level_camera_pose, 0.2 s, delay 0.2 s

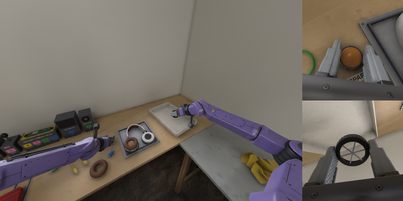R 176 448 569, -41 67 62, -90 -18 -40, 54. L -268 539 435, 6 63 77, 100 0 -8, 39. Base. Camera 570, 0 51 86, 100 0 0
R544612392459567562410482460054 L433635359506563577600500492039 B500500500

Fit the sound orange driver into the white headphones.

R544612392459567562410482460049 L434624359507563577600500492036
